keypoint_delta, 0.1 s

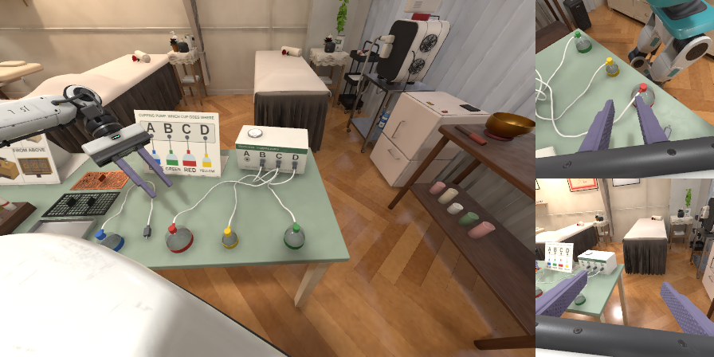R 456 130 1, -29 28 92, 95 23 23, 128. L -289 357 324, 58 72 -39, -57 1 -82, 37. Base. Head 26 45. Camera 1284, 0 70 71, 100 0 0

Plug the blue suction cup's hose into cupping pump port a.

R500500500 L477514495451502476476502452 B500500500 E499500
